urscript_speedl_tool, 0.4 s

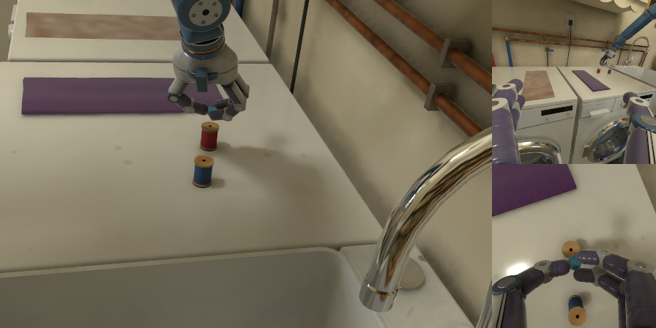R -1 448 831, 14 91 38, 99 -11 -9, 5, tips 0 -13 130, 12 11 131, -12 6 130. L -699 330 1180, 99 6 -13, -12 -5 -99, 126, tips 0 75 145, 12 -74 147, -12 -74 147. Camera 1371, 7 54 84, 99 -12 0

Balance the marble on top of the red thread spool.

speedl(in_tool([0.013, -0.010, 0.063, 0.00, -0.01, 0.00]), a=5) # right
rq_move(255) # right
set_thumb([0.000, 0.000, 0.000]) # right
set_index([0.000, 0.000, 0.000]) # right
set_middle([0.000, 0.000, 0.000]) # right
speedl(in_tool([0.000, 0.000, 0.000, 0.00, 0.00, 0.00]), a=5) # left
rq_move(0) # left
set_thumb([0.000, 0.000, 0.000]) # left
set_index([0.000, 0.000, 0.000]) # left
set_middle([0.000, 0.000, 0.000]) # left
